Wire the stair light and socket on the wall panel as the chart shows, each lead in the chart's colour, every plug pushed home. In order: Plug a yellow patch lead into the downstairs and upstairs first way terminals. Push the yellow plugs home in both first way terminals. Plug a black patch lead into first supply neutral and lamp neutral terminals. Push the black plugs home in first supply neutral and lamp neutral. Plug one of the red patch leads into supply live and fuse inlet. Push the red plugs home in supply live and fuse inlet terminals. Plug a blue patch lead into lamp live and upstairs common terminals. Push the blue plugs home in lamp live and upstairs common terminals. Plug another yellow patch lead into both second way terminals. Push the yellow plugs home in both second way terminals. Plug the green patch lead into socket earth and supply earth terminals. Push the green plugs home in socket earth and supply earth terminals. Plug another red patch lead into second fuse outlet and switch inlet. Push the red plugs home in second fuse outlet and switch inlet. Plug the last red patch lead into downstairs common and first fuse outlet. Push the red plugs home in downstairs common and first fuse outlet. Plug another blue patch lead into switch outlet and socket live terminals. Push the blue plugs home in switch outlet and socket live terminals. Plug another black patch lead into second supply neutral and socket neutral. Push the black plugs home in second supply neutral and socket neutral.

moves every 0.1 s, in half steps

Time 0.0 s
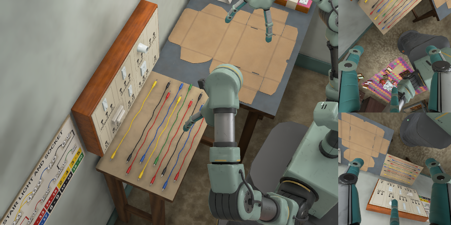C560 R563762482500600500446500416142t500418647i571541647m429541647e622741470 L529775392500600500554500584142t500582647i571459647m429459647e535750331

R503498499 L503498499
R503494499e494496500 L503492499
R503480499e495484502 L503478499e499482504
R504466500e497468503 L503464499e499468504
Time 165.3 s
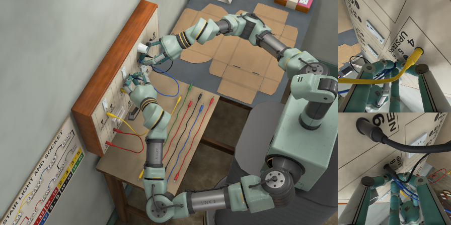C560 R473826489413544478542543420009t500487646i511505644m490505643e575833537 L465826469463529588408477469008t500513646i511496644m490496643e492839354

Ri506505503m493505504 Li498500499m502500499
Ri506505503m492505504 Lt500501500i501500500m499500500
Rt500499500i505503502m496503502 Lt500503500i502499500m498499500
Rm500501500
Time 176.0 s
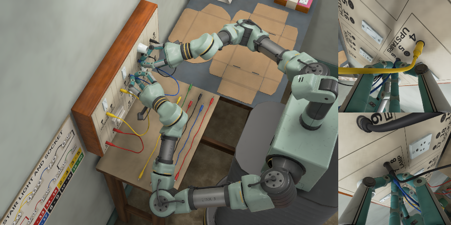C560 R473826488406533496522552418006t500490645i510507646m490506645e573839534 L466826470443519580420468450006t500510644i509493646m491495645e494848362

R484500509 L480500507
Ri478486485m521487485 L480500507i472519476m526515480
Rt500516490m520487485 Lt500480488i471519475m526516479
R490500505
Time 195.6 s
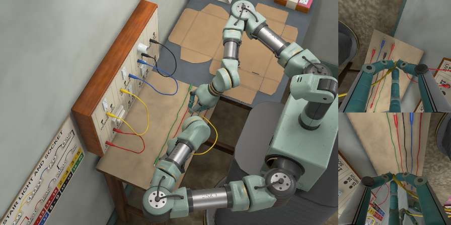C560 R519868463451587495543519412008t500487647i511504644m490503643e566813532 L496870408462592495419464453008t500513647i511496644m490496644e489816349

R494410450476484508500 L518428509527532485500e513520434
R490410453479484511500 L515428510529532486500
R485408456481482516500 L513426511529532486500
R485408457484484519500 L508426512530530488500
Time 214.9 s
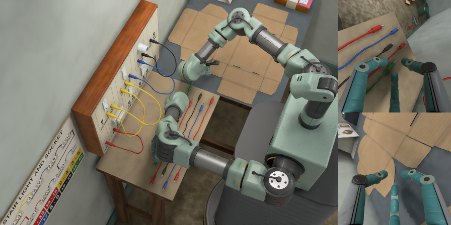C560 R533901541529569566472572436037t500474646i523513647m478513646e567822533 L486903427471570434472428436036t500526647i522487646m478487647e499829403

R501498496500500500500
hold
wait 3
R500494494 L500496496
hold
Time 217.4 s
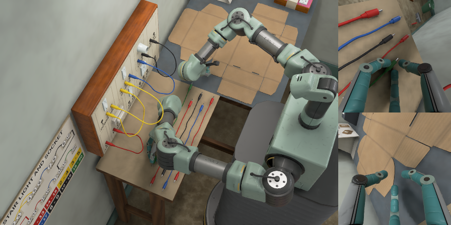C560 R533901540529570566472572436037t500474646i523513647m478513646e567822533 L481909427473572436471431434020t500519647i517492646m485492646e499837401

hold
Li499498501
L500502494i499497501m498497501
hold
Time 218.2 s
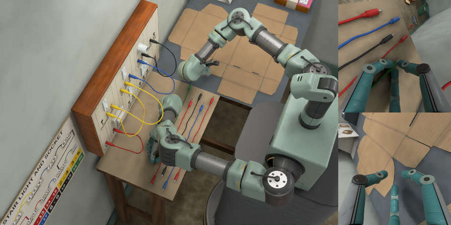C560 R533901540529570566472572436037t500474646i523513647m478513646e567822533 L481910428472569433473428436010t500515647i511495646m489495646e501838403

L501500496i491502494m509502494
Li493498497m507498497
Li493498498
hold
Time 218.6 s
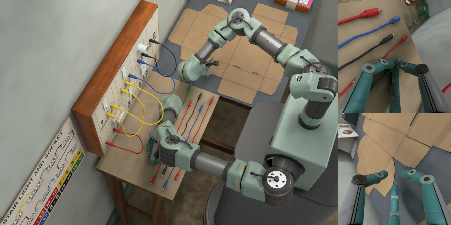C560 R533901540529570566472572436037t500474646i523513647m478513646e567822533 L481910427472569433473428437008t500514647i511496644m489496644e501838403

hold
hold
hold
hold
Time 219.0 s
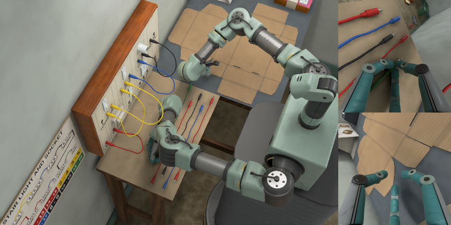C560 R533901540529570566472572436037t500474646i523513647m478513646e567822533 L481910427472569433473428437009t500514647i511496644m490496644e501838403

hold
L503498497
hold
hold
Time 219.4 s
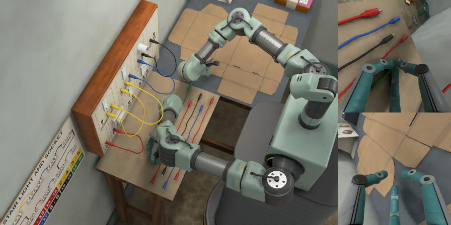C560 R533901540529570566472572436037t500474646i523513647m478513646e567822533 L481910427472569433473428437009t500514647i511496644m490496644e501838403

hold
L503492499
L503484499
L501474503501504503500
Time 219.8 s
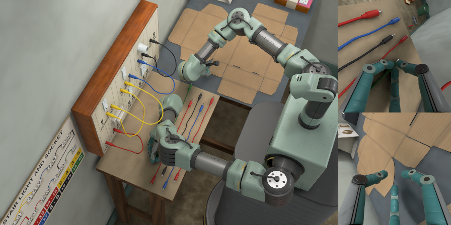C560 R533901540529570566472572436037t500474646i523513647m478513646e567822533 L481909428472569433473428437008t500514647i510496644m491495644e500837403

L499470504505510504500
R500496494 L494472504508520507500
R496496488 L490478503511526511500
R492498477 L488486502515532512500
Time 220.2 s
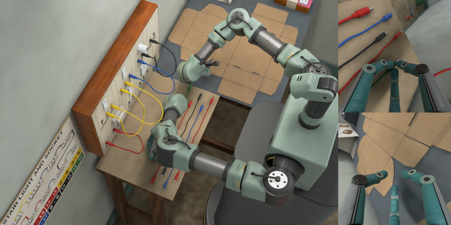C560 R533901539529570566472572436037t500474646i523513647m478513646e566822533 L479905429460570441468429437008t500514647i510495644m491495644e498833401

R487498467 L486492503516534515500
R482500454 L489492506516536515500e486522454
R478500446 L493490508516538515500
R476500441 L494486510516538515500
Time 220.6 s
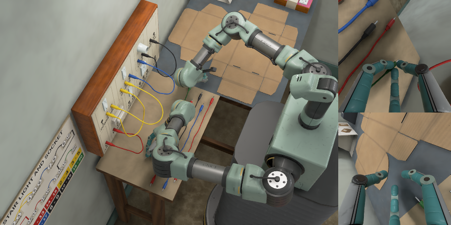C560 R529902531529570566472572436037t500474646i523513647m478513646e561822528 L476904431442571460460432438008t500514647i510495644m491495644e495835392

R477498439 L496484511516538515500
R477500439 L501484513516538515500
R477500439 L505482515516538515500
R476500441 L506480517516536515500
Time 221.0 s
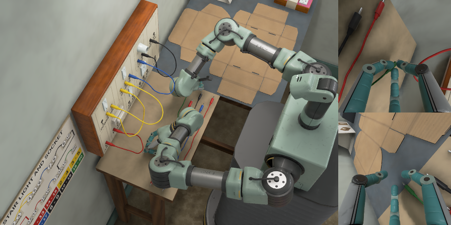C560 R525902521529569566472572436037t500474646i523513647m478513646e554822520 L476901435429568482452434442008t500514647i510495644m491495644e493838384

R477500444e467516457 L507480516514532514500
R480500453e475516464 L508484514513526511500
R485500462 L507486509509520510500
R492498476 L504490506504512506500
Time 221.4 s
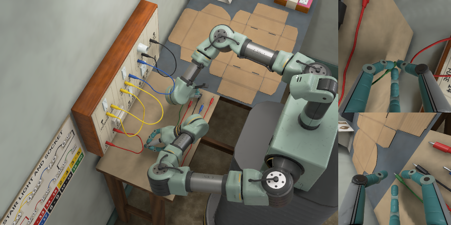C560 R521903512529569566472572436037t500474646i523513647m478513646e549823513 L476898438423563499447435446008t500514647i510495644m491495644e493840379

R497498486 L504494501501506503500
hold
hold
hold
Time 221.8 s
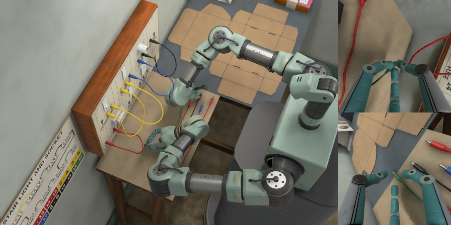C560 R520903511529569566472572436037t500474646i523513647m478513646e548823512 L476898438422563500447435446008t500514647i510495644m491495644e493840378

hold
hold
R504498501 L502496501
hold
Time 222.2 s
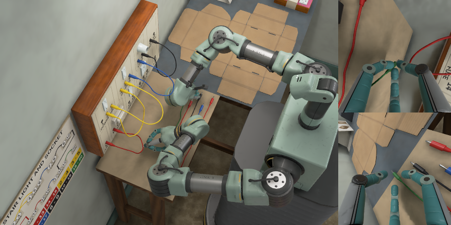C560 R520903512529569566472572436037t500474646i523513647m478513646e548823512 L476898438422563500447435446008t500514647i510495644m491495644e493840378

hold
hold
R506500507500498500500t500504500i496498500m503498500
R510502513500496500500t500505500i496497500m504497500
R510506519500494500500t500505500i496497500
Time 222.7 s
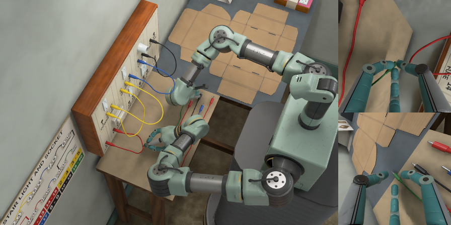C560 R521903513528569566473572436031t500477647i520512647m480512646e549824513 L476898438422563500447435446008t500514647i510495644m491495644e493840378

R505510519t500505500i496498500m504498500
R500516517t500503499i496498498m504498498
R495518513t500509496i487493494m512493494
R494520509t500502499i497498499m502499499
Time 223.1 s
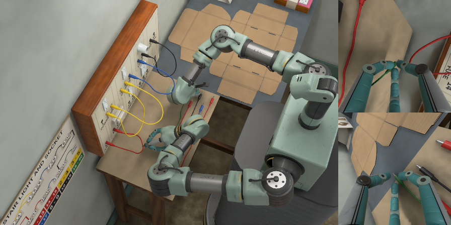C560 R521906516527569567474572436017t500483645i514508645m486508644e550827515 L476898438422563500447435446008t500514647i510495644m491495644e493840378

R497520503t500505498i493496497m506496497
R500516500t500495502i505503503m494503503
R503512499t500501500i499499500m501499500
Rt500496502i506504503m495504503
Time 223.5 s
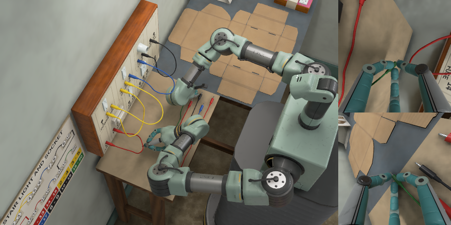C560 R520910517527569567474572436014t500483645i512506645m487507644e550830514 L476898438422563500447435446008t500514647i510495644m491495644e493840378

Rm496503503
R502500501i506505503m495505504
Ri506505503m495505504
Ri506506503m495506503
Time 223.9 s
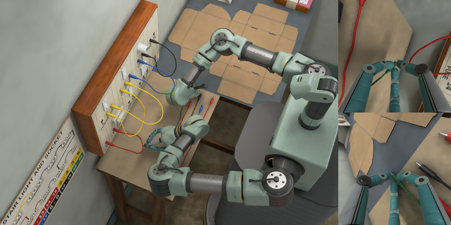C560 R520910517527569567474572436016t500481646i513506645m487506645e550830514 L476898438422563500447435446008t500514647i510495644m491495644e493840378

Rt500505500i491496498m510496498
Ri485493491m515493491
hold
Ri489497493m511498493
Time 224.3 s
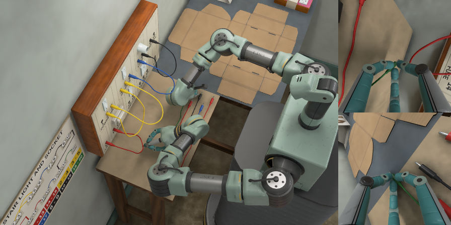C560 R520911517527570567474572435007t500486646i510502643m490502643e550830514 L476898438422563500447435446008t500514647i510495644m491495644e493840378

Ri490501495m510501495
Rt500501501i490501496
hold
hold
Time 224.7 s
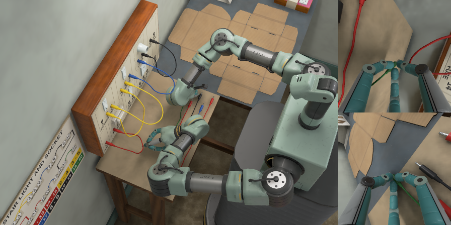C560 R520910517527569567474572436008t500487647i510503643m490503643e551830514 L476898438422563500447435446008t500514647i510495644m491495644e493840378

hold
hold
R503486499
R503474499
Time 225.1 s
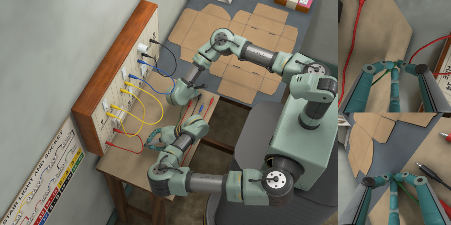C560 R520909517527570567474572435007t500487647i511503643m490503643e551830514 L476898438422563500447435446008t500514647i510495644m491495644e493840378

R503456499
R503446499
R503444499
R501452498
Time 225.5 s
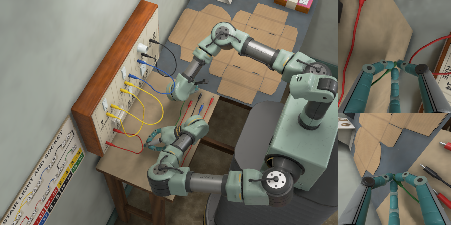C560 R521901517527570567474572435007t500487647i511504643m490503643e551823516 L476898438422563500447435446008t500514647i510495644m491495644e493840378

R501468498
hold
R503494499
R503496499
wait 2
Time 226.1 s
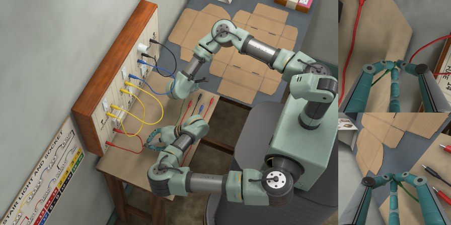C560 R520898517527570567474572436007t500487647i511504643m490503643e550819516 L476898438422563500447435446008t500514647i510495644m491495644e493840378

R501492498499496504500 L507492503504502501500
R501484496496490509500 L509484510506506500500
R503476497494480515500 L512474518511510500500
R504468495493474519500 L515466527515514500500
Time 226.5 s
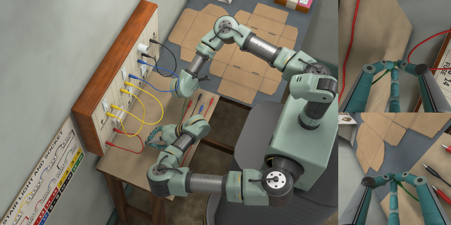C560 R520896517517573567475569432007t500487647i511504643m490503643e553817519 L477895441423563506444437446008t500514647i510495644m491495644e492839377

R502462494491470522500e544492552 L519460533518518498500
R500460496490468526500 L518458537520518499500
R497460497489466528500 L517458539520518499500
R495460496490466526500 L518460541522520500500
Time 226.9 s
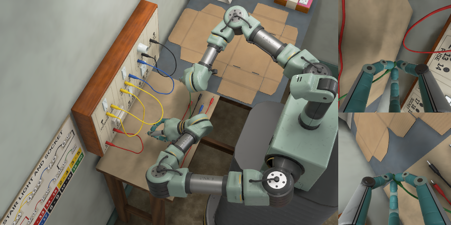C560 R519889516492578563480560423007t500487647i511504643m490503643e562816529 L480888448424562522438444445008t500514647i510495644m491495644e492837376

R493460497490466526500 L517462543522520500500
R490462498490466526500 L517464543522520500500
R487464499490464526500 L517466545520520499500
R487464499490464526500 L517466545520520499500
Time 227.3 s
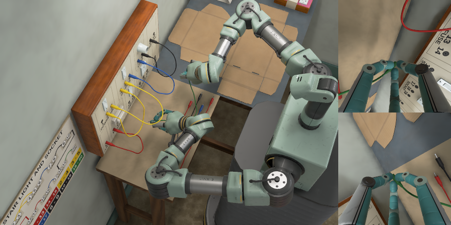C560 R516883515466578553489552415007t500487647i511504643m490503643e574817538 L483882457429558539431451447008t500514647i510495644m491495644e491835374

R485464500490464526500 L516466547522520500500
R485466500487466527500 L515468544522518500500
R483468500487466527500 L514468546522520500500
R483468500489466528500 L514468546520520499500
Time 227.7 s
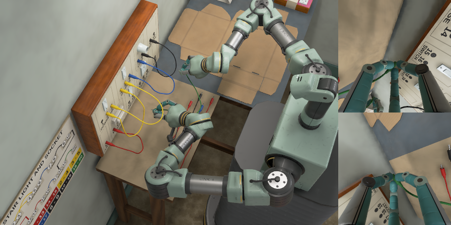C560 R512877515444574537499544410007t500487647i511504643m490503643e588821546 L486877466434552555425458449008t500514647i510495644m491495644e491834374

R480466501490464526500 L514468546522520500500
R480468501490464526500 L514468546522520500500
R478468502489464528500 L512470546522520498500
R478470502489464528500 L510470547520520497500
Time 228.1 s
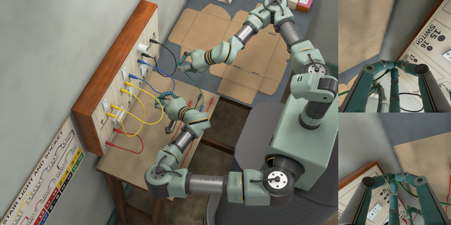C560 R507871515426565518513539409007t500487647i511504643m490503643e602824550 L488871476442544569418465454008t500514647i510495644m491495644e491834374

R477470504489464528500 L510470547520520499500
R477472504489466528500 L509470549522520500500
R474474505487466527500 L504472549522520500500e502500507
R470478505488464525500 L500474549522518500500e501498509
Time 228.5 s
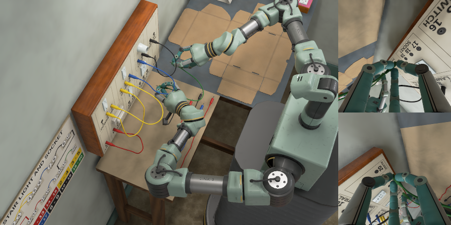C560 R502866516415552496526536411007t500487647i511504643m490503643e613825552 L489866486452535580413471460008t500514647i510495644m491495644e491834374

R467478508488464525500 L492474548520518499500e501498509
R464482510490468526500 L485476550518518498500
R463482511491474522500 L475482546515514500500
R463486511493480517500 L472488538513510501500
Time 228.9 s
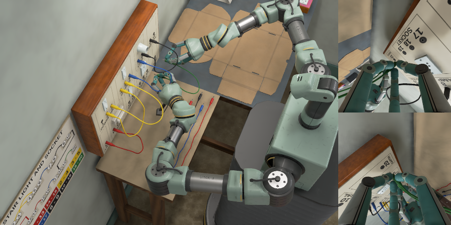C560 R495863518411539476538536415007t500487647i511504643m490503643e614825552 L486862496460526588409475466008t500514647i510495644m491495644e491834377

R468488509496488511500 L475496525507506498500
R478494506498494506500 L478500513504504500500
R487496501 L487500506
hold
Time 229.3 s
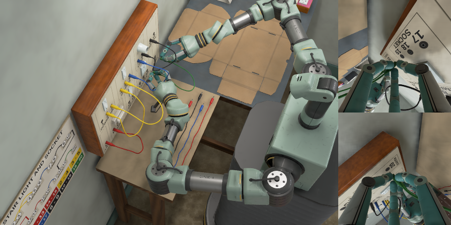C560 R491862520411535472540536416007t500487647i511504643m490503643e610821552 L482863499462524589408476468008t500514647i510495644m491495644e492835378

L501496498
hold
R501498496
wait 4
R500498494 L500496496
hold
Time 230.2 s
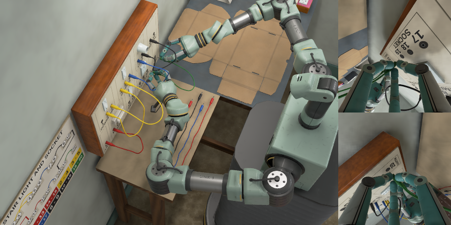C560 R491862520411535472540536416007t500487647i511504643m490503643e610821552 L482863499462524589408476468008t500514647i510495644m491495644e492835378

hold
R502496494
hold
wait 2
R499498497 L497496497498500495500
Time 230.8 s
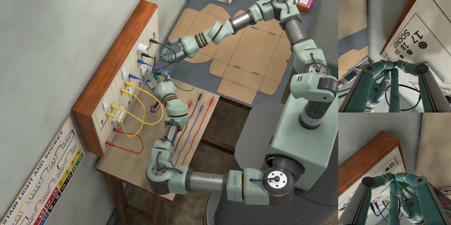C560 R491862519411535472540536416007t500487647i511504643m490503643e610821552 L482863498462524589408476468008t500514647i510495644m491495644e491835378

R494498500 L493496497495500490500
R489498500499498497500 L488494497492500486500
R489498500 L486496499492500486500
R491496501 L487494499495500490500
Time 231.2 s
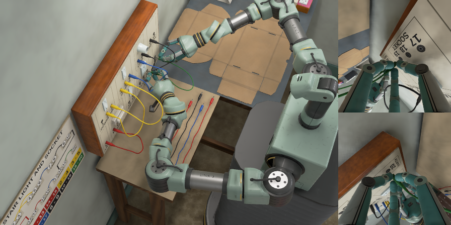C560 R489863520411536471541535416007t500487647i511504643m490503643e607819552 L480863499464530588407481468008t500514647i510495644m491495644e491830378

R493498502 L491496501
L496496500
hold
hold
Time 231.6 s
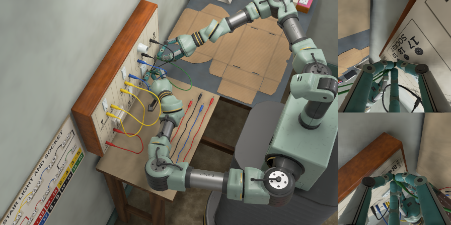C560 R488863520411536471541535416007t500487647i511504643m490503643e606818551 L479863499465531588407483469008t500514647i510495644m491494644e491828379

hold
hold
hold
R497496497 L498496499
R496496499 L496496500
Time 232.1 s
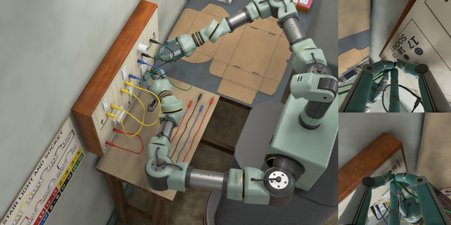C560 R488863520411536471541535416007t500487647i511504643m490503643e606817551 L479863499465531588407483469008t500514647i510495644m491494644e491828379

R494496500 L493496502
R491498501 L491498501
R491498501 L491498501
hold
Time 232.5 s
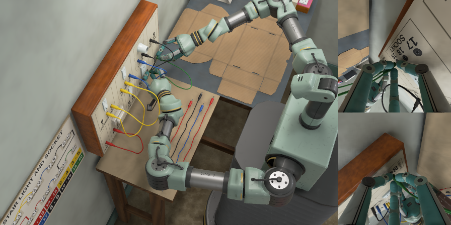C560 R487863521411536471541535416008t500487647i510504644m490504643e604816551 L478863500465531588406483469009t500514647i510494645m491493644e491828379

hold
hold
hold
Ri492499496m508499496 Lt500505500i506496502m493498503
R497498497i497500499m503500499 Lt500506500i507496502m491497503
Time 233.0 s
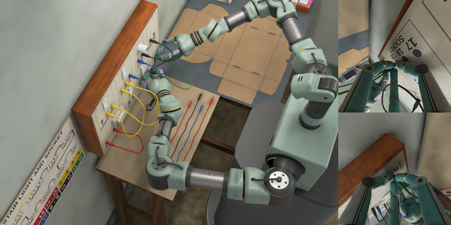C560 R487863521411536471541534416008t500487647i511505644m490504643e604816551 L477863500465531588406483469009t500514646i511494645m491493644e491828379

Rt500499500i501500500m499500500 Lt500507501i508495503m490497504
Rt500497500i502501500m498501500 Li504498501m496499501
Rt500496500i502501500m498501500 Lt500507502i500500501m501500500
Lt500508502i498501499
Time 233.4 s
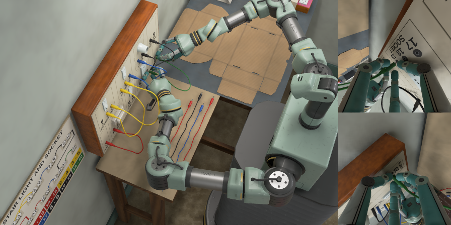C560 R487863521411536471541535416011t500487646i513505644m488505644e604816551 L477863500465531588406483469020t500515645i517490647m483491647e491828379

Lt500508503i498501500
Lt500508503
Rt500495502m502499500 Lt500508504
Lt500509504
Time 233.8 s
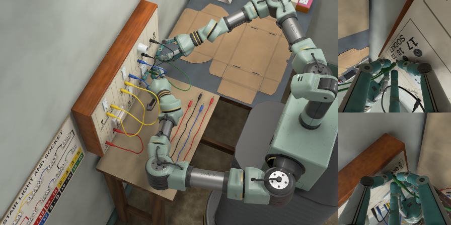C560 R487863521411536471541535416012t500486646i513506644m488505644e604816551 L478863500465531588406483469019t500516645i516491647m485491647e491828379

Rt500495502
Rt500494502
hold
Rt500494503 Lt500509504
R500498496t500493503 Lt500510504
R501498492501506503500m501500499 L498498499500494504500
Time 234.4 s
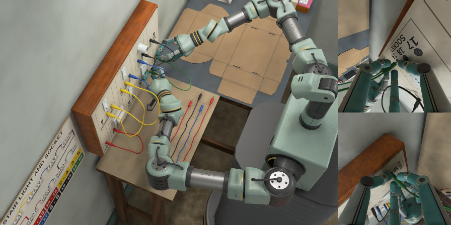C560 R487863521411536471541535416013t500485647i514506644m488505644e604817551 L478863500465531588406483469019t500517646i516491647m485491647e491828379

R504500489503512508500 L502500501503488510500
R508502486505518510500t500493502e527604496 L506502500504484512500t500510503
R512504485508524514500 L511504500507480516500
R511500487508526514500i499501499m501500500 L515504500508476518500
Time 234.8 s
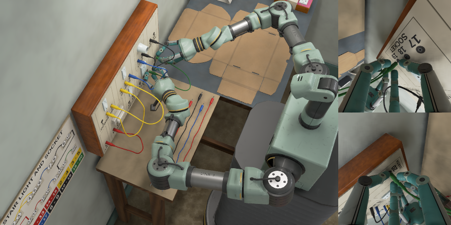C560 R488864519407531483529540413017t500478649i514506644m489504643e609832551 L479863500454526585412477459022t500521648i515491647m485491647e492834381

R513498490506522513500t500501499 L517502500508476518500
R509494493503514510500t500504499i499500500 L517500500507480516500t500504501
Rt500505499 L512498498505488510500t500501500
Lt500494498
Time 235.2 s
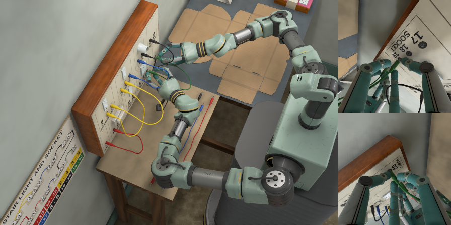C560 R489863519404527491520542412013t500482648i513507644m489504643e612843549 L481864500443518580419471449025t500526649i515491647m485491647e495843386

Lt500493498m499500500
L503498497500498500500t500493498
Le500492506
R501498498
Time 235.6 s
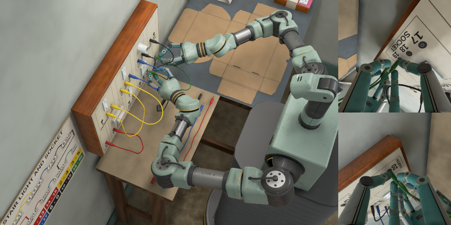C560 R489863519404527491520542412013t500483648i513506644m490504643e612843549 L481864500442518579420471448020t500518647i515491647m485491647e496843386

hold
Rm499500501 L501496498
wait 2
L501496498
Rm501500500
hold
